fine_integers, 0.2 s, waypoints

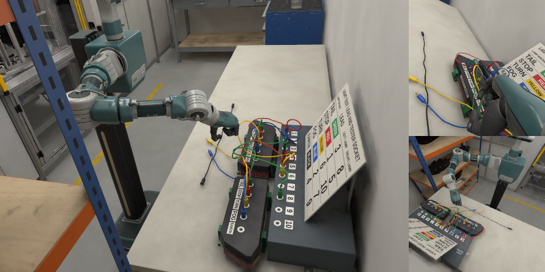R 541 -249 164, -5 14 -99, 67 74 7, 12, tips 17 28 107, 18 66 108, 6 43 74, -10 40 66, -21 39 60. Base. Camera 780 -1138 788, -28 79 -55, 96 27 -10
54148,-24935,16351,-10965,-28341,-1656,1179,1745,2793,10659,1751,6599,10774,643,4345,7418,-973,4041,6642,-2139,3861,5997,0,0,0

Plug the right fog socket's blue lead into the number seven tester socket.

49638,-20881,15146,-11559,-26716,-2378,1220,1743,2794,10659,1747,6694,10771,641,4374,7368,-975,4003,6623,-2064,3871,5947,-16,-30,1
